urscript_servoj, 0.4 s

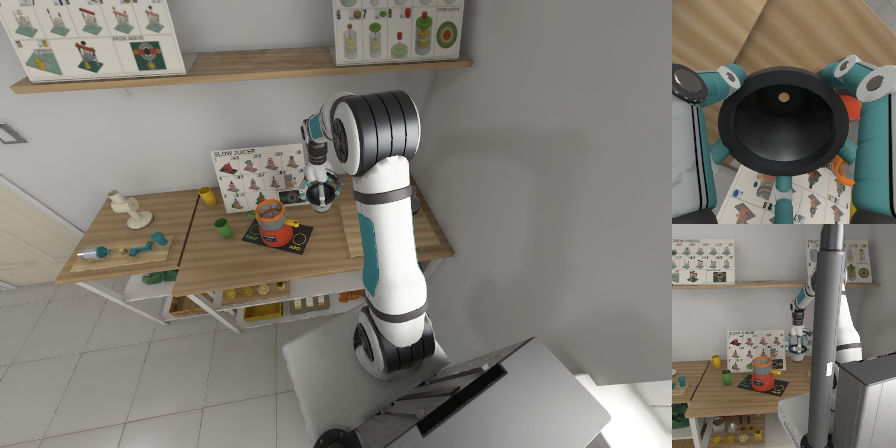R joints 8 26 97 -1 57 -62, 607 -81 1034, 0 -1 -100, 58 81 -1, 104, tips 0 -62 147, 59 -20 147, 36 48 147, -34 47 146, -57 -19 147. Torso joints 707. Base. Camera 10 152 1647, 56 -28 -78, -45 -89 0
servoj([0.1443, 0.4552, 1.6912, -0.0096, 0.9918, -1.0880])
rq_move(87)
set_thumb([0.000, -0.062, 0.147])
set_index([0.059, -0.020, 0.147])
set_middle([0.036, 0.048, 0.147])
set_ring([-0.034, 0.047, 0.146])
set_little([-0.057, -0.019, 0.147])
set_torso([0.707])
set_base([0.000, 0.000, 0.0000])

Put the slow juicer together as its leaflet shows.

servoj([-0.0327, 0.5573, 1.5105, -0.0032, 1.0688, -0.9162])
rq_move(111)
set_thumb([0.000, -0.048, 0.146])
set_index([0.034, -0.012, 0.144])
set_middle([0.022, 0.029, 0.144])
set_ring([-0.020, 0.027, 0.143])
set_little([-0.033, -0.011, 0.143])
